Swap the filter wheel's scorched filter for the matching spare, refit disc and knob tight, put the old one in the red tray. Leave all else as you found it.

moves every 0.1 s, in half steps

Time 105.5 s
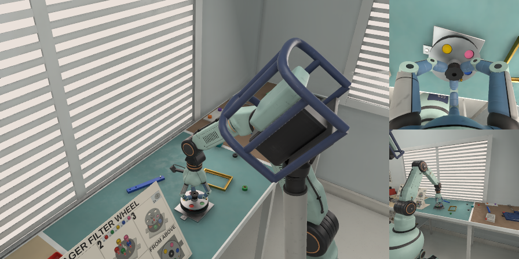C532 R506741504500600500585500553028t500478631i519510632m481510631e561626462

R500500500500622498500
R500500500500620498500
R500500500502610500500
R500500500502572500500
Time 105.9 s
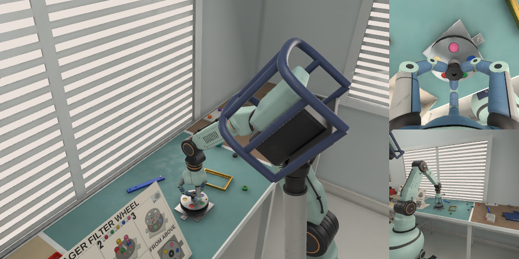C532 R506741504500600500595500468028t500478631i519510632m481510631e561626462

Ri492497496
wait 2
Rt500503499i496498498m504498498
Rt500499500i500499500m501500500
Rt500498500i502501500m498501500
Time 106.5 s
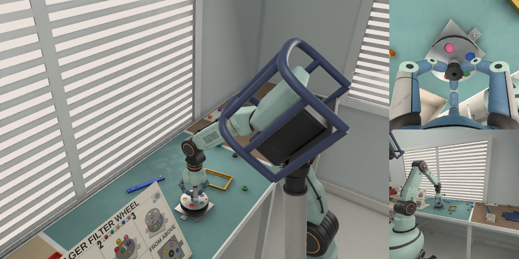C532 R506741504500600501591500458029t500477631i519511632m481511632e561626462

R500500500500490500500t500496500i503502500m497502500
R500500500498448500500
R500500500498404500500
R500500502500384500500i501501500m499501500
